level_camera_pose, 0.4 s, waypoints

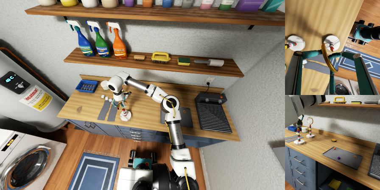R -175 735 402, -1 100 0, -32 0 -95, 29, tips 0 -29 198, 2 1 192, -29 14 198. Camera 968, 0 82 58, 100 0 0
R456684350499600500468500405029t500500500i500500500m500500500

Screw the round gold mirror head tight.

R457685350499600499462499408013t500510500i489494496m507501501
